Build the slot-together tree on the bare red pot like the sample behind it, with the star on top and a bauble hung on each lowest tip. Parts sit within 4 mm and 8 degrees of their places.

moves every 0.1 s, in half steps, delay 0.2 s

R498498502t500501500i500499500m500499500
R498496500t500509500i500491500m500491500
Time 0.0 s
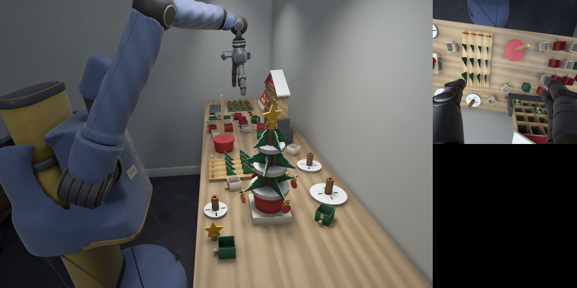C526 R524568539500600499492501600152t500408677i515590678m485590678e457488445

R498494500t500512500i500488500m500488500
Rt500511499i500489499m500489499
Rt500508499i500490499m500490499
Rt500507500i500489500m500489500
Rt500506500i500488500m500488500
Rt500506500i500488500m500488500
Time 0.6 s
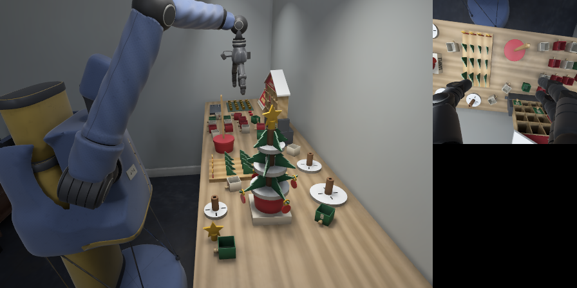C526 R525568539500600499492501600128t500423676i515574678m485574678e456488445

Rt500507500i500488500m500488500
Rt500508500i500488500m500488500
R496496501t500508500i500488500m500488500
Rt500509500i500488500m500488500
R496496501t500509500i500488500m500488500
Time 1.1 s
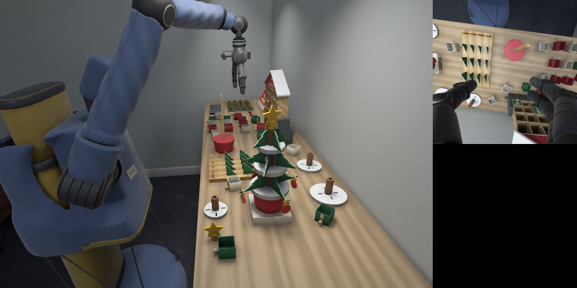C526 R525568539500600499492501600099t500434677i515556678m485556678e456488445

Rt500510500i500488500m500488500
Rt500510500i500488500m500488500
Rt500510500i500488500m500488500
Rt500511500i500489500m500489500
R498500502t500512500i500495500m500495500
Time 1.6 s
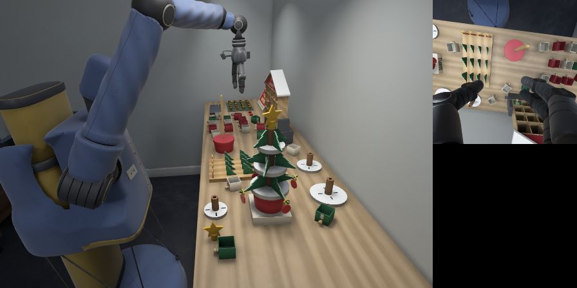C526 R524567539500600499492501600068t500448677i515538678m485538678e456488445

Rt500512500i500496500m500496500e511496498
Rt500512500
Rt500502500i500497500m500497500e516492493
Rt500508498i500492498m500492498e520490492
Rt500502500i500499500m500499500e520488492
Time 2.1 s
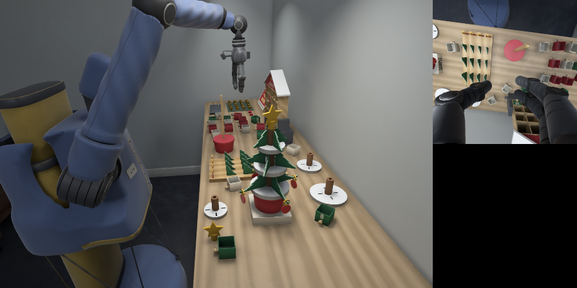C526 R524568540500600499492501600042t500465677i515529678m485529678e458486444

Rt500510498i500495499m500495499e520490492
Rt500501501i500503501m500503501e522486493
Rt500501501e525484491
Rt500498501e527484490
Re527482490
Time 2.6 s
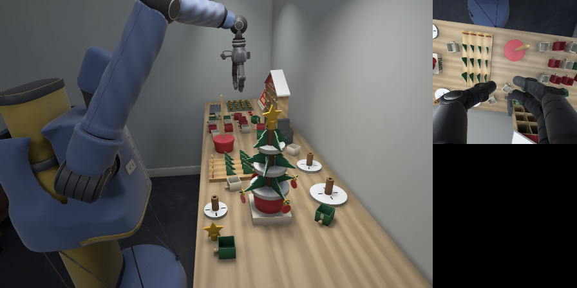C526 R524567539500600499492501600032t500471676i515526678m485526678e462482442

Ri500501500m500501500e527480490
Re529480490
Re529480490
Re528478492
R498500502e530478492
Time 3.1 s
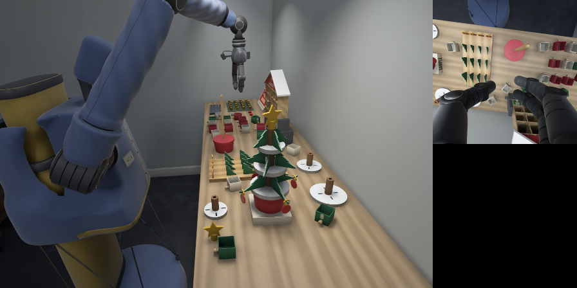C526 R524567539500600499492501600036t500470677i515528678m485528678e469476439

Re530478492
Re528478492
Re528480494
Re528480496
Re528480496
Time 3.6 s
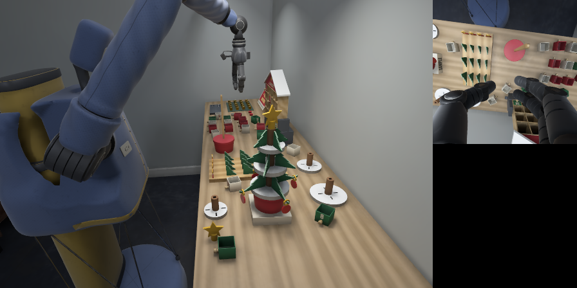C526 R524568539500600499492501600036t500470677i515528678m485528678e476469436

Re528480496
Re525480497
Re525480499
Re525480499
Re525480499
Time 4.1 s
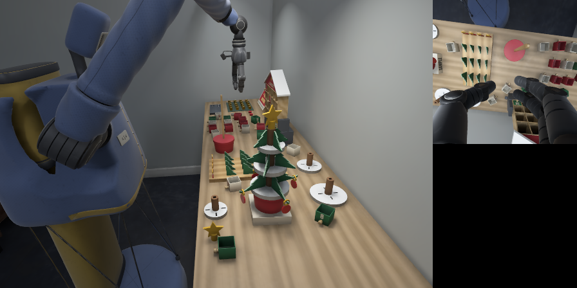C526 R524568539500600499492501600036t500470677i515528678m485528678e482462435

Re525482499
Re522482501
Re522482501
Re522482503
Re522482503
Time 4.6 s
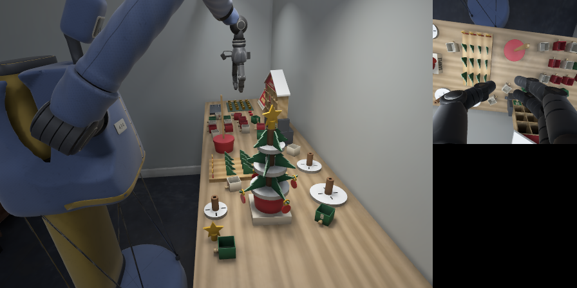C526 R524568539500600499491501600036t500470677i515528678m485528678e488456435

Re522482503
R498498502e522482503
Re520482504
Re520482504
Re520482504
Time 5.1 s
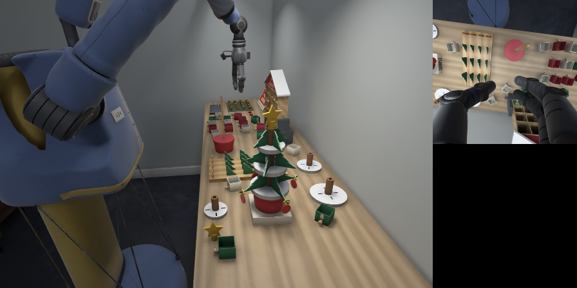C526 R524568539500600499491501600036t500470677i515528678m485528678e493450436

Re518486504
Re516490504
R498496502e514492503
Re511492505
Re509494504
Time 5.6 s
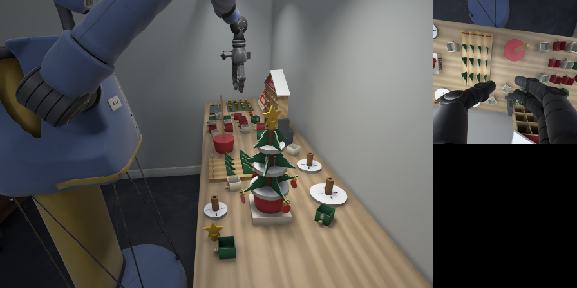C526 R524568539500600499491501600036t500470677i515528678m485528678e497446437

Re507494504
hold
Re507498504
hold
hold
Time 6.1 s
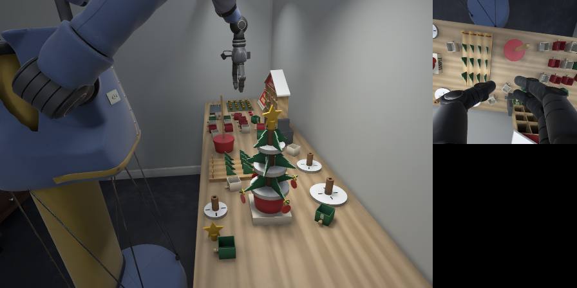C526 R524568539500600499491501600036t500470677i515528678m485528678e498444437

hold
hold
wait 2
R498492502e503498503
R498480502e503486503
R498464502e502470502
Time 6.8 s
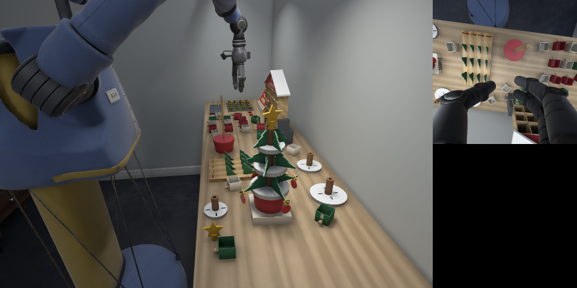C526 R524567539500600499491501600036t500470677i515528678m485528678e498443437

R496452501e500462500
R496450501e500462500
R498456502e502464502
R498462502e503466503
R498472502e507472504
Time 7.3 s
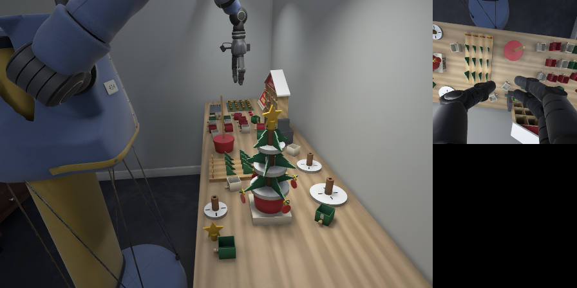C526 R524557539500600499491501600036t500470677i515528678m485528678e498432437

hold
hold
hold
hold
hold
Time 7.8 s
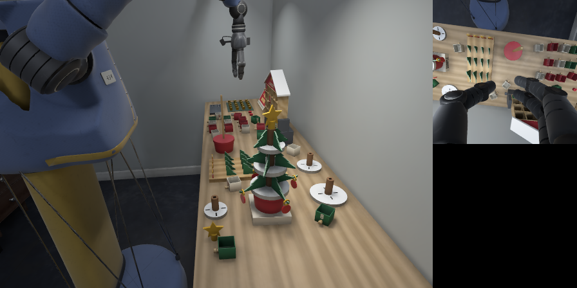C526 R524553539500600499491501600036t500470677i515528678m485528678e499428437

B499500502
B493501514
B484502531
B478502544
B477502547
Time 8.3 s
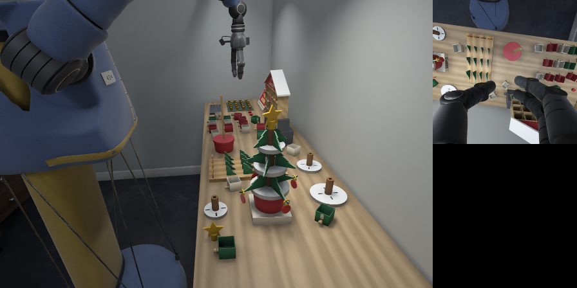C526 R521553544499600499488501599036t500470677i515528678m485528678e496428443

B480502540
B488502523
hold
hold
hold
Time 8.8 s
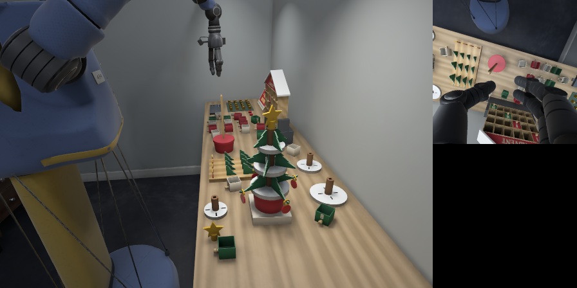C526 R497552563501600499476502597036t500470677i515528678m485528678e489428458

hold
hold
hold
hold
hold
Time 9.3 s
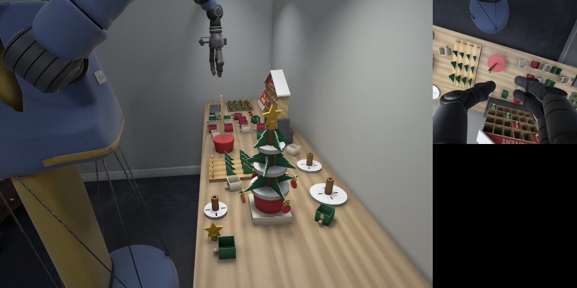C526 R498552563500600499476501597036t500470677i515528678m485528678e489428458

hold
Re505502503
R496498501e507496506
Re511492507
Re514490509
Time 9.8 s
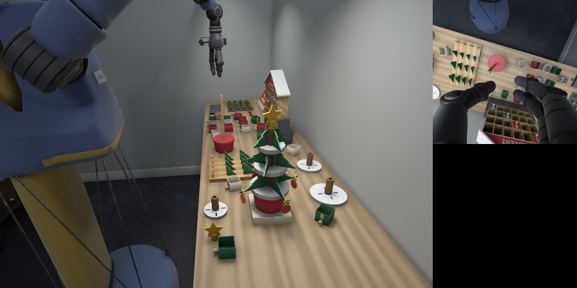C526 R499552563500600499476501597036t500470677i515528678m485528678e490427458

Re514488509
Re514490509
Re513490507
Re511492507
Re509494504
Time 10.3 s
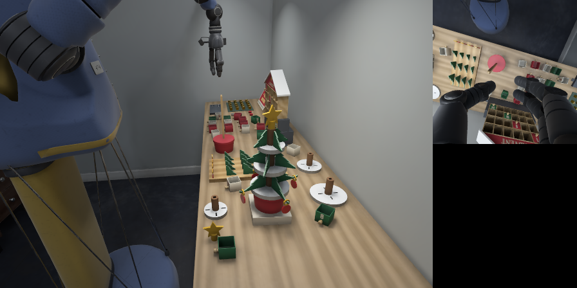C526 R499552563500600499476501597036t500470677i515528678m485528678e493423460

R498496502
hold
hold
hold
hold
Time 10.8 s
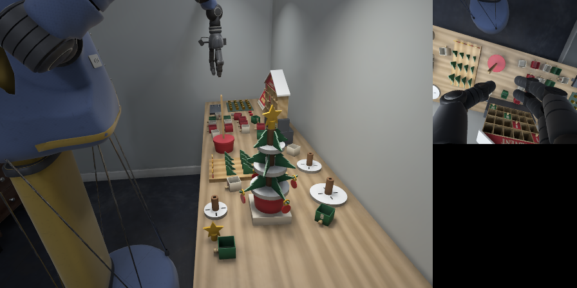C526 R499552563500600499476501597036t500470677i515528678m485528678e494422460

R496480499
R498464500
R501462494500498498500
R508470483501496496500
R522480464501492494500
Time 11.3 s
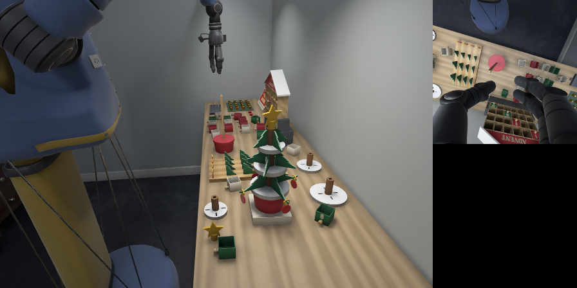C526 R499547562501600499475501597036t500470677i515528678m485528678e492419458

R536492449502490492500e504482456
R534500450502490492500
R525504461501490494500
R531512454502490492500
R540520439502488490500e517500444
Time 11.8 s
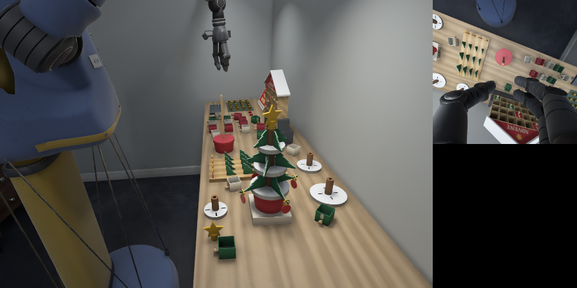C526 R507545551506600502467501594036t500470677i515528678m485528678e493415447

R552530424505484489500e520502431
R559538413505484489500e526510420
R559540409505484489500e528516414
R559542409505484487500e526518412
R559544409507484487500e526524410
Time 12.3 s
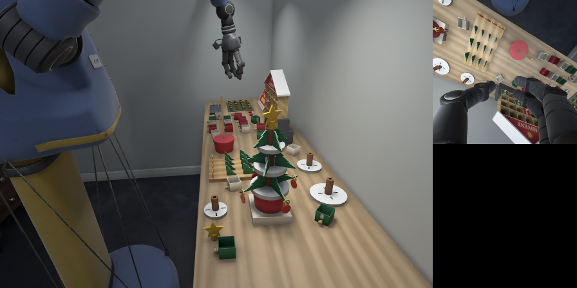C526 R523554530515599507454501589036t500470677i515528678m485528678e499416427

R559544411507484489500e525528407
R559546411507484489500e523534405
R557544412507484489500e524544401
R549540419506486491500e536576385
R547536429504488491500e543608370
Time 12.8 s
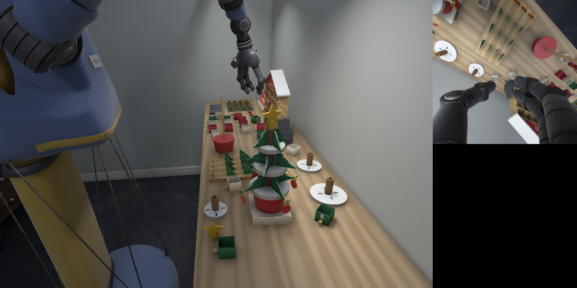C526 R540567505523596517440500580036t500470677i515528678m485528678e505423401

R544534432504490493500e537618373
R544536432506490493500e517592389
R548540425506488491500
R551542419507486489500
R555548412508484492500e483562394
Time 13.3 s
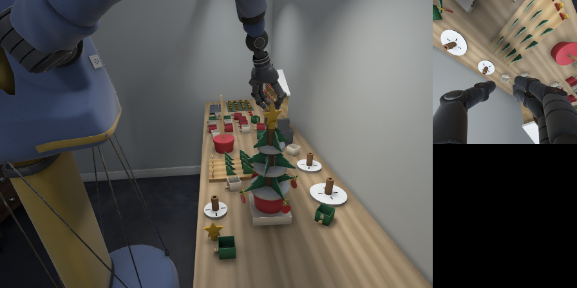C526 R554578485527593525431500573036t500470677i515528678m485528678e512448369

R559548411508484492500e478560399
R559552409508486492500e474564404
R557554408510486492500e471564409
R555552410510486492500
R555554410508486492500
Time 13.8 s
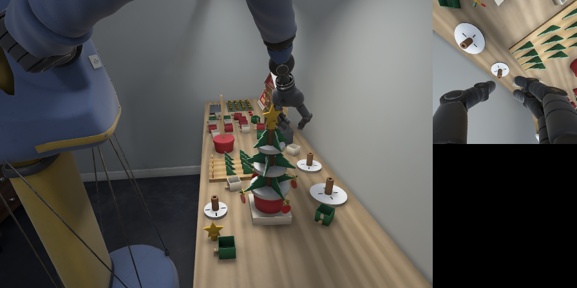C526 R571593461528589537421499562036t500470677i515528678m485528678e506463343

R551554417508488492500e472588426
R546554422508490494500e470608426
R535548436505492495500e474596443
R525536452505494497500e481570465
R521536462503496497500e487550477
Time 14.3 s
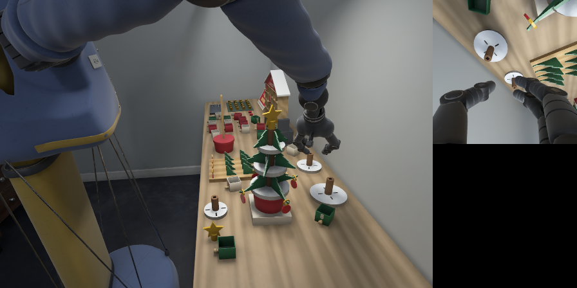C526 R585608440528584546415500552036t500470677i515528678m485528678e498485324

R520538464503496497500e494536488
R523548462503496497500e499532496
R525554461503496497500
R519546478502496498500
R513530499
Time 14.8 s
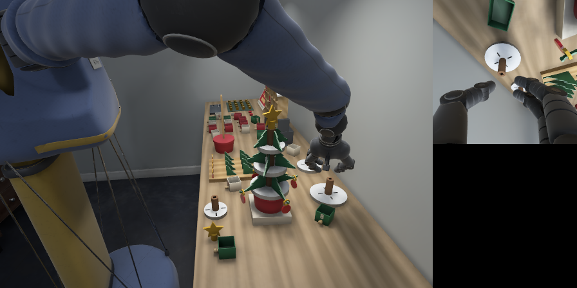C526 R591621429527582550412500548036t500470677i515528678m485528678e496496320

R507524514
R506522518
R503512513
hold
hold
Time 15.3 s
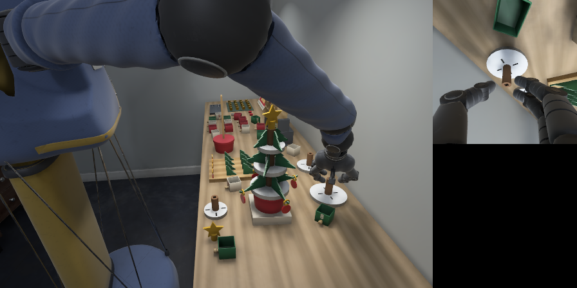C526 R595628430527582551412500547036t500470677i515528678m485528678e500500324

hold
hold
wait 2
R497496503
hold
R497496503
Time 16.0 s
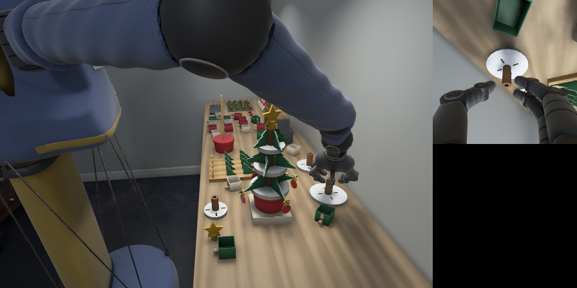C526 R595628430527582551412500548036t500470677i515528678m485528678e500500324

hold
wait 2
R501508513
R505522524
R508534528e527522535
R508536526e525524534
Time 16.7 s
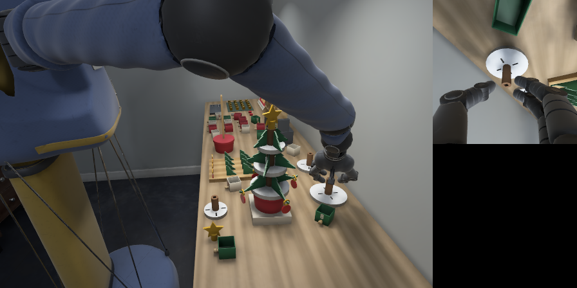C526 R595630433527582551412500548036t500470677i515528678m485528678e502501327

R507528522e517522526
R505522515e514520522
R502506509
hold
R498496502
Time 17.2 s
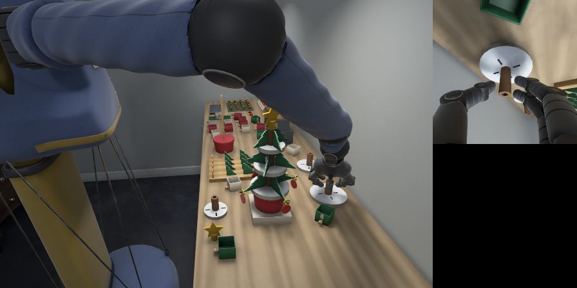C526 R598639438527582551412500548036t500470677i515528678m485528678e506505333

hold
hold
hold
Rt500505500i500495500m500495500
hold
Rt500505500i500495500m500495500
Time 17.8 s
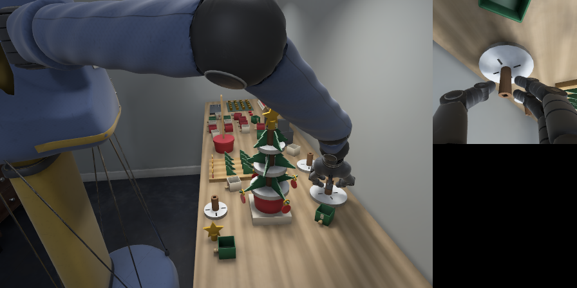C526 R598639438527582551412500548034t500471677i515528678m485528678e506505333

Rt500505500i500495500m500495500
Rt500505500i500495500m500495500
Rt500505500i500495500m500495500
Rt500505500i500495500m500495500
Rt500504498i500497499m500497499
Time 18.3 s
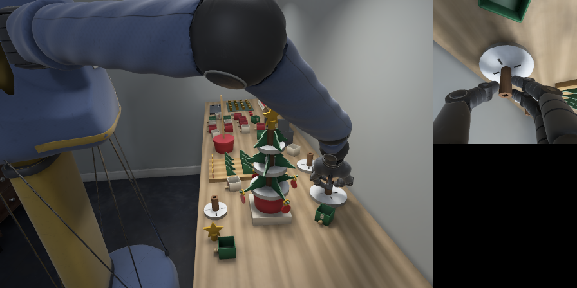C526 R598638438527582551412500548019t500478677i515520678m485520678e506505333

Rt500512495i500492497m500492497
Rt500519491i500486494m500486494
R498484502t500521491i500484494m500484494
R498464502i500484494m500484494
R498446502
R498436502
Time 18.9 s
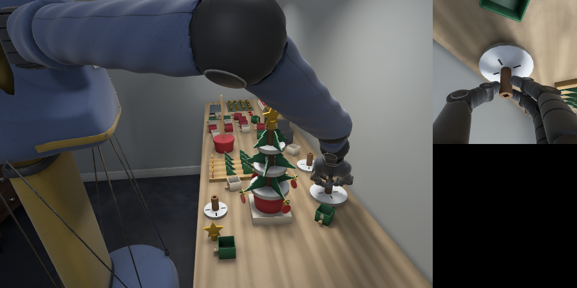C526 R598636438527582551412500548015t500481676i515519678m485519678e505504332

R495440503
R492452506500498500500e497476495
R480458516500492500500
R465448529500482500500
R450442540500476500500
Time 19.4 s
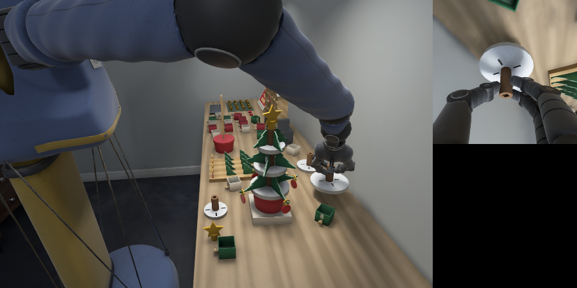C526 R596622439526582551411500546015t500481676i515519678m485519678e503496329

R445442543500474500500
R448452540500476502500
R458462534500480502500e506478512
R457462537500480500500e506476512
R445456545500474500500
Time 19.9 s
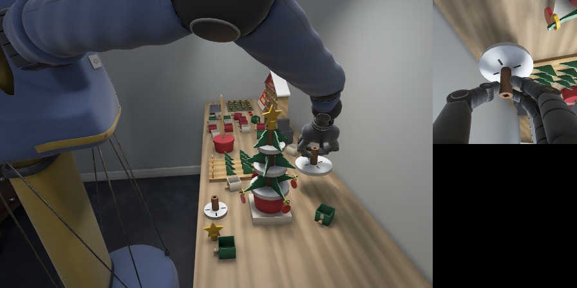C526 R582609449515582555403500526015t500481676i515519678m485519678e502489328

R430444556500470502500
R420442564500468502500
R417440567500466500500e512464527
R417442567500466500500e512462527
R417442569500466502500e515466532
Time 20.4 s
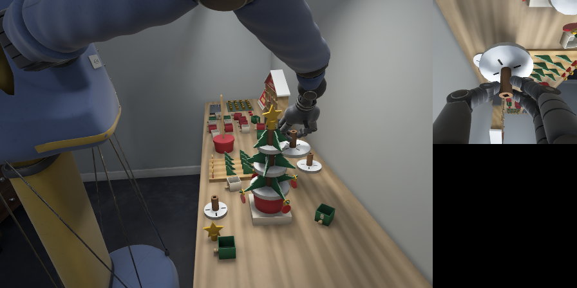C526 R563595464499582557400500498015t500481676i515519678m485519678e503479332

R417446569502466502500e518470539
R424450563502470502500e516468538
R437458553500476500500
R442462546500478500500
R445464545500478502500
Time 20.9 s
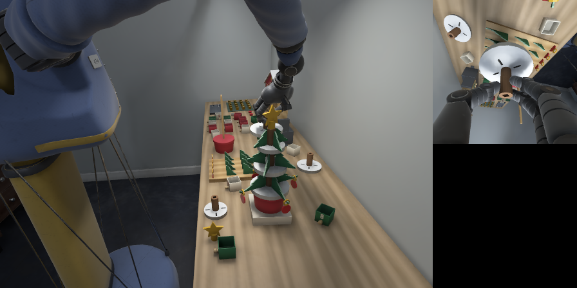C526 R542582480484582555404500471015t500481676i515519678m485519678e507470342

R437460553500476502500
R426456565500472500500e519470553
R416450573502468500500e519464562
R413448575502466500500e519464570
R416450573500468500500e518466574
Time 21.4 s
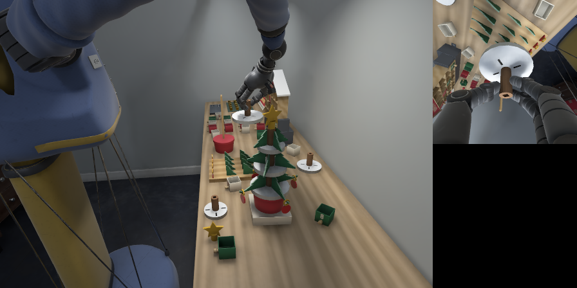C526 R523571495470582549415500448015t500481676i515519678m485519678e511461355

R415452575500468500500e519466580
R427458568500470502500e516472575
R442466559502476502500e512480564
R452474549502480500500
R458478542500482500500
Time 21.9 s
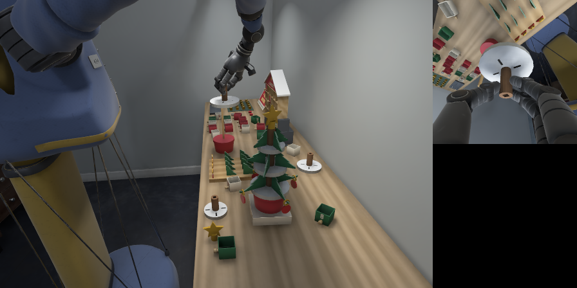C526 R503560513458582539432500426015t500481676i515519678m485519678e515451375

R457478546500482500500
R450476560502480500500
R451480561500482500500
R468488550500488500500
R483494539e503496542
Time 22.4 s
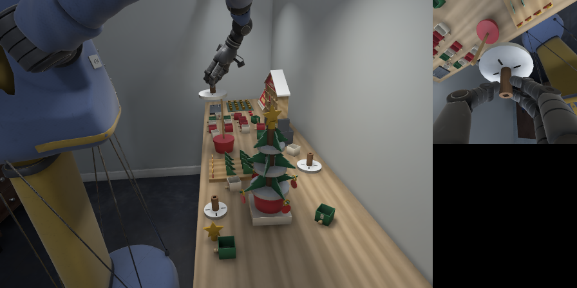C526 R491555527452582531447500415015t500481676i515519678m485519678e517447393

R491500531502498502500e503500531
R495502521e505508522
R497502512500500500500e506512510
hold
hold
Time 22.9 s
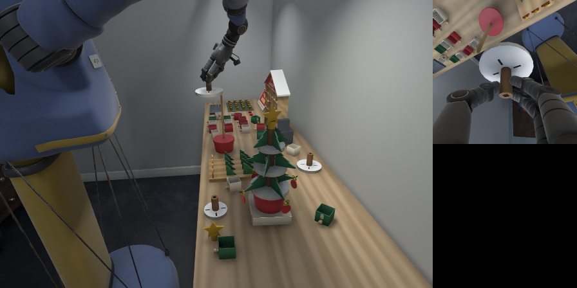C526 R489555534450581529449500414015t500481676i515519678m485519678e518447401

hold
hold
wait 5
R511500515498500498500
R526502532497498497500
R535504547
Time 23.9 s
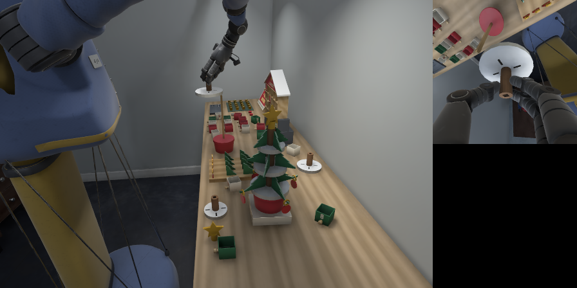C526 R490555535451582529449500414015t500481676i515519678m485519678e518447402

R538504550497498497500t500519492m500483493
R538504548497498497500
R534502542497498497500
R522508530
R511512517498500498500
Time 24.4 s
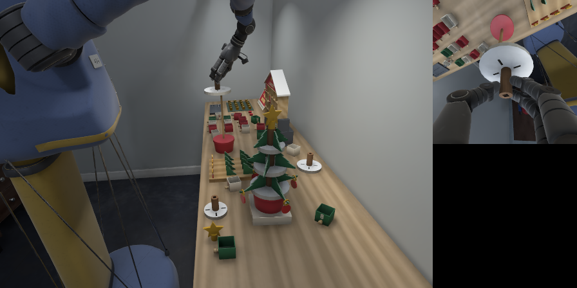C526 R500557547451584525451497413015t500481676i515518678m485519678e518447418

R503516507
R500516502
R498518502
R498520502
R495522503e504512509
